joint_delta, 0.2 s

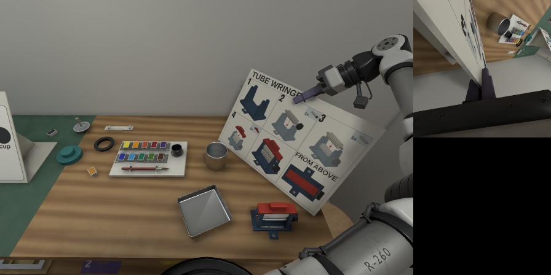R joints 71 96 -81 58 136 -95 -36, 771 -280 243, 19 69 -70, -56 66 49, 3. Torso joints 654. Base. Head 0 45. Camera 251 0 598, 71 0 -71, 0 -100 0

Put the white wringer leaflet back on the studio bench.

R498523493490522494502497 B500500500
